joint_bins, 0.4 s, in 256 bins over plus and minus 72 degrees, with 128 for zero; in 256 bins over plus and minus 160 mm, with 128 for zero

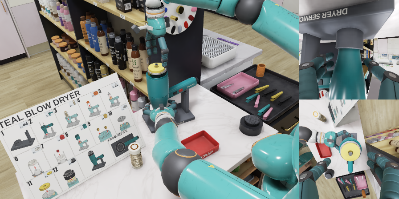R joints 100 61 -68 64 -84 104 -113, 565 -317 308, 1 0 -100, 75 -66 0, 89, tips 0 -54 145, 12 52 147, -12 52 147. L joints 90 -4 -101 42 -41 -9 51, 571 -312 85, 50 -80 -34, 85 53 1, 74, tips 0 46 145, 12 -45 146, -12 -46 147. Torso joints 479. Base. Camera 197 410 735, 40 -69 -60, -89 -45 -8

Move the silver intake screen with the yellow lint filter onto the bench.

128 126 128 125 127 127 128 182 128 128 128 128 128 128 128 128 128 128 128 128 128 128 128 128 151 128 128 128 128 128 128 128 128 128 128 128 128 128
